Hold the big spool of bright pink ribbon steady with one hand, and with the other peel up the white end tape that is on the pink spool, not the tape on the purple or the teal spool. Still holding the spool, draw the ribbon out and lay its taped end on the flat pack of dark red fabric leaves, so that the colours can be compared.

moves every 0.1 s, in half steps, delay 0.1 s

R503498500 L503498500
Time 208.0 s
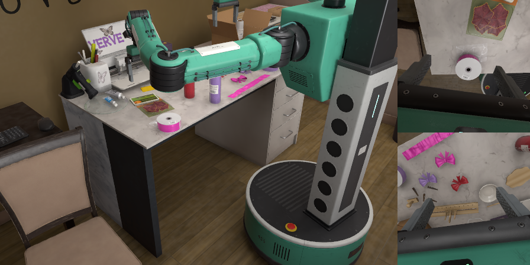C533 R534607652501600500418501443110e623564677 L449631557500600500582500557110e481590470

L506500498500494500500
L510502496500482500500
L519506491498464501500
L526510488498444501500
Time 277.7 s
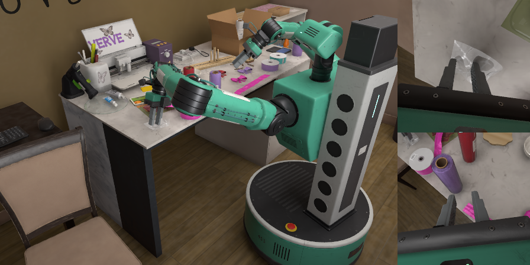C533 R541641607430571493491501600027e635627681 L455677542478594474561534572027e497610469

hold
hold
L503498500
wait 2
L503498500
L507498505
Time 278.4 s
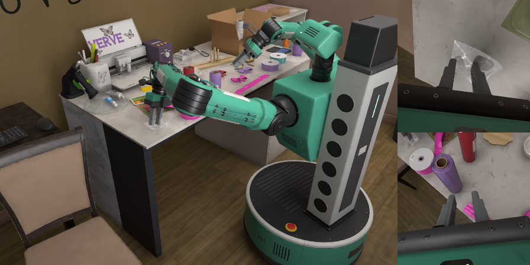C533 R541641607430571493491501600027e635627681 L455677542478594474561534572027e497610469

L512498511
L517498517
L520498520
L520498520
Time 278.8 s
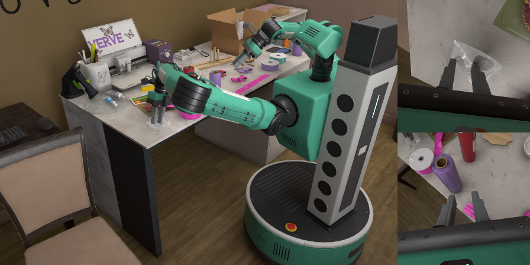C533 R541641607430571493491501600027e635627681 L458677545478594474561534572027e496609471

L517496517
L512488511
L507476505
L503454500
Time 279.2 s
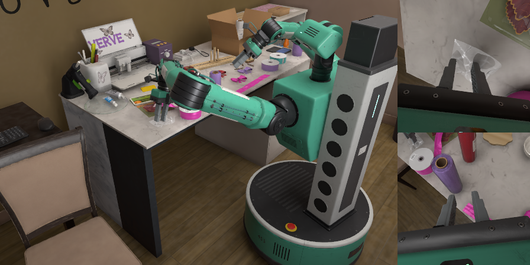C533 R541641607430571493491501600027e635627681 L460675548478594474561534572027e495607473

L502436499
L503422500
L502418499
L500420500
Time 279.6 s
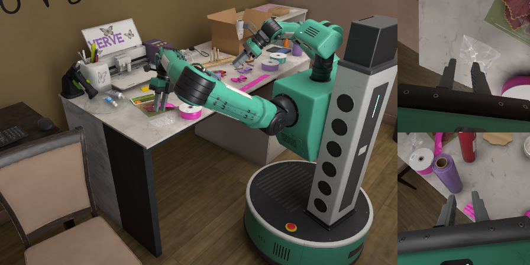C533 R541641607430571493491501600027e635627681 L460664548478594474561534572027e499603473

L501428502
L503444500
L502462499
L502480499
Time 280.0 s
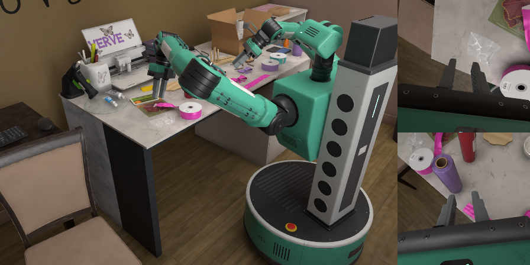C533 R541641607430571493491501600027e635627681 L460649548478594474561534572027e502598474

hold
hold
hold
hold
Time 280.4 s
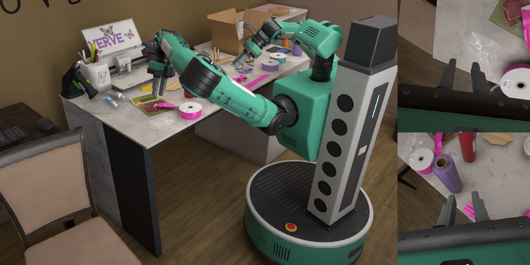C533 R541641607430571493491501600027e635627681 L460647548478594474561534572027e503597474

hold
hold
hold
hold
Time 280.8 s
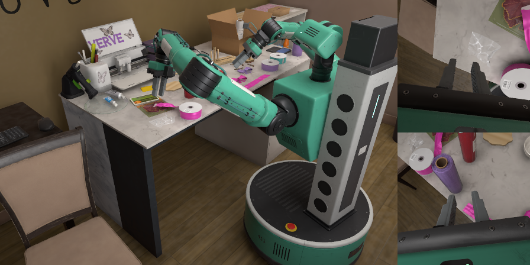C533 R541641607430571493491501600027e635627681 L460647548478594474561534572027e503597474

hold
hold
hold
hold
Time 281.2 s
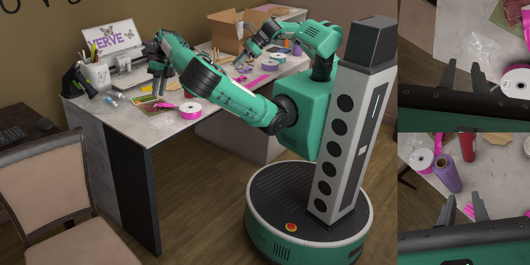C533 R541641607430571493491501600027e635627681 L460647548478594474561534572027e503597474

done
